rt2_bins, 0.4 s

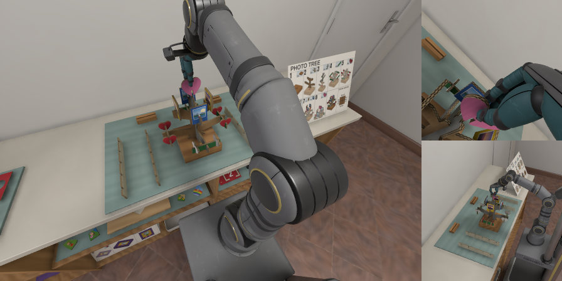R 447 13 319, 0 1 -100, 100 0 0, 3, tips 13 31 105, 18 45 105, 4 47 105. Base. Head -23 51. Camera 10 129 577, 58 -25 -78, -39 -92 0

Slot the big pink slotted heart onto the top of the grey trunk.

0 127 129 121 127 121 121 255 128 128 128 128 128 128 128 128 128 128 128 128 128 128
